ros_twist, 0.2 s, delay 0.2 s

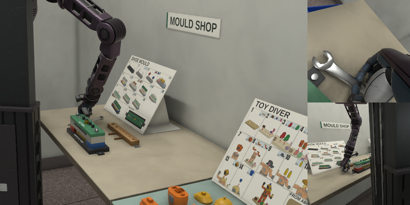R 100 -279 10, -8 -6 -99, 81 58 -10, 3, tips 15 25 91, 16 45 91, 6 37 57, -8 34 51, -18 34 46. Base. Camera -1621 -584 594, 96 0 -27, 1 -100 4

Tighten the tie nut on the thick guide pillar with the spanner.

twist: {linear: {x: 0.000, y: 0.000, z: 0.000}, angular: {x: 0.00, y: 0.00, z: 0.00}}
gripper: {position: 0.000}
thumb: {thumb_x: 0.000, thumb_y: 0.000, thumb_z: 0.000}
index: {index_x: 0.000, index_y: 0.000, index_z: 0.000}
middle: {middle_x: 0.000, middle_y: 0.005, middle_z: -0.006}
ring: {ring_x: 0.000, ring_y: 0.005, ring_z: -0.008}
little: {little_x: -0.001, little_y: 0.005, little_z: -0.007}
cmd_vel: {linear: {x: 0.000, y: 0.000}, angular: {z: 0.00}}
